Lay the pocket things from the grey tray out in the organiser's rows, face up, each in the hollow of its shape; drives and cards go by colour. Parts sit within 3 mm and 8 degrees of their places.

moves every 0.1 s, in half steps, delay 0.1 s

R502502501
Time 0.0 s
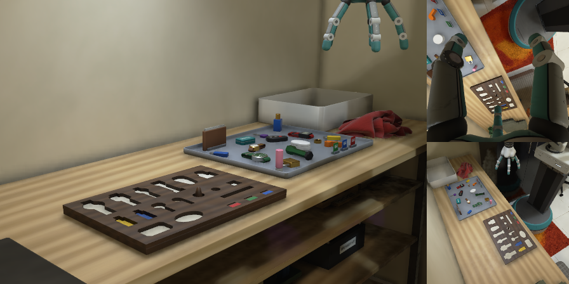C514 R583518547500600500446500416158t500410647i585472647m553573647r447573647l415472647e635395485

Ri502499499l498499499
Ri510497495l490497495
Ri519494489l481494489
R503500499i518494489l482494489
Ri516495489l484495489
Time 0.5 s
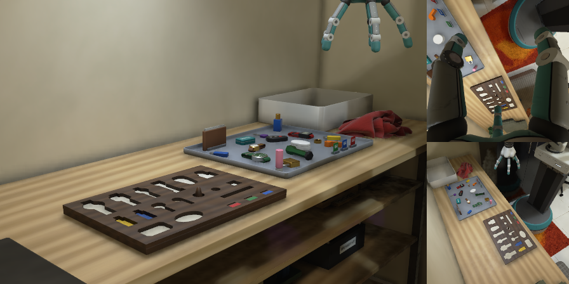C514 R583518547500600500446500416158t500410647i598468640m553573647r447573647l402468640e634396485

Ri512496491l488496491
hold
hold
hold
R500500500t500504500m498497500r502497500
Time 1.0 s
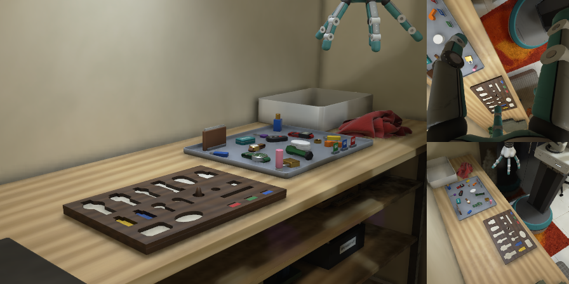C514 R583518547500600500446500416158t500410647i613463629m553573647r447573647l387463629e635395485

R496500501500502500500t500507500m496494500r504494500
R493500502500504500500t500510500m494492500r506492500
R491500501500506500500t500510500m494492500r506492500
R487498500500506500500t500509500m494492500r506492500
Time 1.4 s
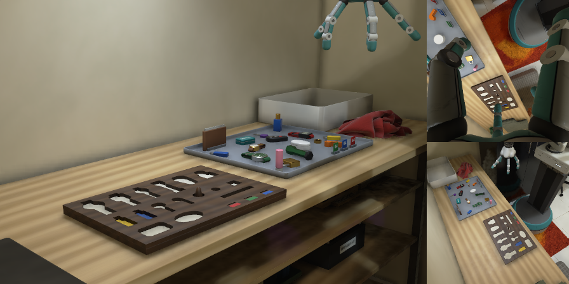C514 R581518547500600500444500417146t500419647i613463629m548566647r452565647l387463629e634396485

R483500501499508502500t500507500m494491500r506491500
R480500502499510502500t500505500m494491500r506491500
R479500502500510500500t500505500m494491500r506491500
R479500502500508500500t500506500m493491500r507491500
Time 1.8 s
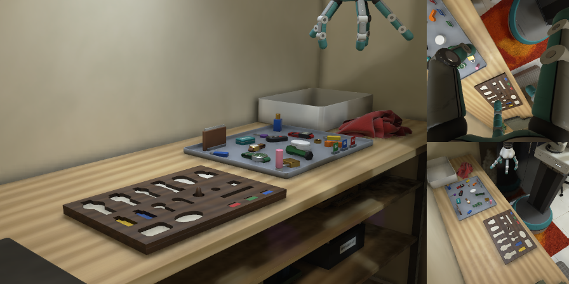C514 R577517548500600500439500421123t500428647i613463629m540555647r460555647l387463629e632396486

R480502502500508500500t500507500m493491500r507491500
R483504501500508500500t500508500m493491500r507491500
R485506501500508500500t500508500m493491500r507491500
R487510502502508501500t500508500m493491500r507491500
